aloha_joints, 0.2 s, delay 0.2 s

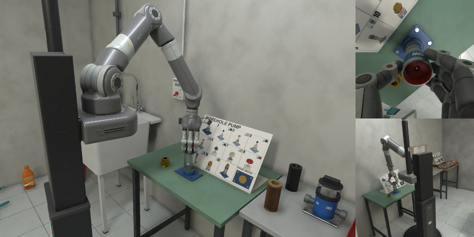R joints -36 48 -33 118 37 35 90, 503 49 155, -4 -5 -100, -63 -78 7, 50, tips 0 -34 176, 30 25 176, 0 39 179, -30 25 177. Torso joints 937. Base. Camera -174 -838 659, 53 79 -30, 84 -55 4
[-0.635, 0.830, -0.572, 2.065, 0.642, 0.615, 1.572, 0.33, 0.000, -0.034, 0.176, 0.030, 0.025, 0.176, 0.000, 0.039, 0.179, -0.030, 0.025, 0.177, 0.937, 0.000, 0.000, 0.000]

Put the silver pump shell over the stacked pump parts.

[-0.742, 0.937, -0.761, 2.042, 0.837, 0.832, 2.191, 0.23, 0.000, -0.022, 0.172, 0.030, 0.024, 0.176, 0.000, 0.021, 0.175, -0.030, 0.025, 0.177, 0.937, 0.000, 0.000, 0.000]
